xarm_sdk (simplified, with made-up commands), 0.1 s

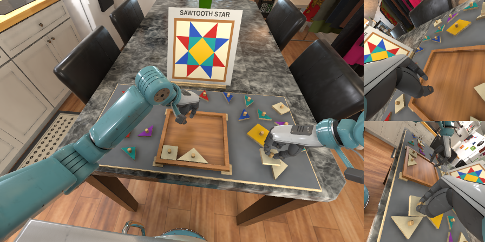R 377 -220 989, 0 1 -100, 48 87 1, 0, tips 15 35 124, 16 56 126, 6 44 66. L 484 35 981, 0 -1 -100, -81 59 0, 10, tips 15 -29 125, 16 -64 126, 7 -43 73. Base. Camera 123 10 1418, 62 8 -78, 13 -99 0
right.set_servo_cartesian([377.2, -220.2, 989.3, 179.3, -0.3, 151.1])
right.set_gripper_position(3)
right.move_thumb(15.0, 34.7, 124.1)
right.move_index(16.0, 56.1, 125.6)
right.move_middle(6.1, 44.0, 66.3)
left.set_servo_cartesian([484.5, 34.7, 981.3, -179.7, -0.7, -125.9])
left.set_gripper_position(85)
left.move_thumb(14.7, -29.1, 124.6)
left.move_index(15.6, -64.3, 125.6)
left.move_middle(6.5, -43.2, 72.6)
base.move(0.0, 0.0, 0.0)

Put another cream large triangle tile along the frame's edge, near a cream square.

right.set_servo_cartesian([376.8, -174.6, 989.2, 178.7, -0.1, 151.4])
right.set_gripper_position(1)
right.move_thumb(16.0, 48.3, 119.4)
right.move_index(18.0, 42.4, 120.6)
right.move_middle(6.1, 43.9, 64.5)
left.set_servo_cartesian([532.8, 46.2, 980.8, -179.5, -0.5, -118.2])
left.set_gripper_position(87)
left.move_thumb(14.8, -29.3, 124.8)
left.move_index(15.4, -63.4, 125.3)
left.move_middle(6.5, -43.2, 73.4)
base.move(-0.2, 0.1, 0.0)
